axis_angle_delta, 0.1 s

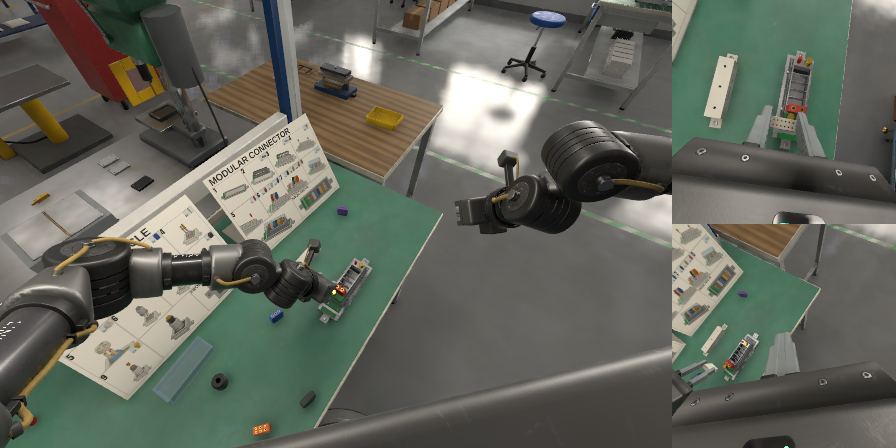R 480 -361 342, 62 -1 -79, -1 -100 0, 0. L 484 -56 126, 38 -40 -83, -72 -69 0, 33. Base. Head -11 52. Camera 124 -15 828, 60 -12 -79, -19 -98 0

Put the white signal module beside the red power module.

right position: 0.0 0.0 0.0
left position: 0.9 -3.4 -0.5; rotation: -0.12 -0.69 0.72 0.7; gripper: 2.3
base: 0.0 0.0 0.0
